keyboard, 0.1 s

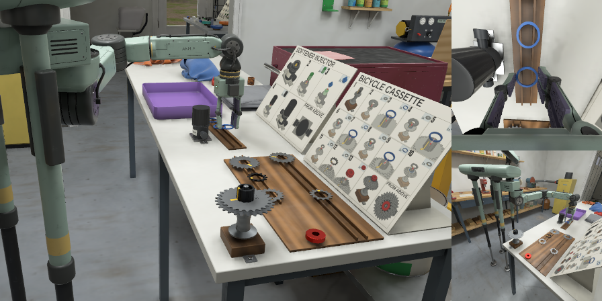R 28 465 1403, 0 100 0, 93 0 36, 41. Base. Camera 1322, 2 37 93, 100 -5 0

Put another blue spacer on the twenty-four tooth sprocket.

> d5 r6 s17 x6
